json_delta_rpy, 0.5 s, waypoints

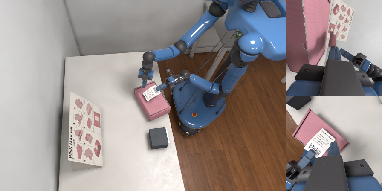R 642 165 956, 12 32 -94, 93 -37 0, 0. L 544 183 921, 94 31 -14, 13 5 99, 0. Base. Camera 837 926 2180, -12 -48 -87, -99 16 5

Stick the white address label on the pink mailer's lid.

{"right": {"position": {"x": -6.7, "y": 22.0, "z": -21.6}, "grip": 0.01}, "left": {"position": {"x": -3.1, "y": -3.2, "z": -29.5}, "rotation": {"roll": 0.4, "pitch": 0.2, "yaw": 0.0}, "grip": 0.01}, "base": {"forward": 0.1, "left": 0.0, "turn_left": 0.0}}
